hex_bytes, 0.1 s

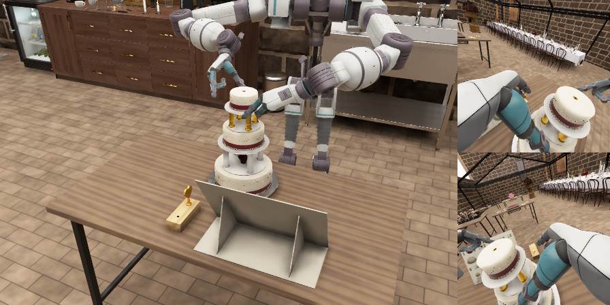R -8 610 1532, 39 69 -61, -84 0 -54, 85, tips 21 -14 152, 21 129 153, 8 54 93. L 111 609 1328, -36 73 59, 84 -1 54, 85, tips 21 13 152, 21 -129 153, 9 -55 93. Base. Camera 1750, -1 51 86, 100 1 0

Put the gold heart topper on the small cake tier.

80080080080080080048F8008008008008008008008008008017FC7FC80080080049D800800800800800800800800800800800800
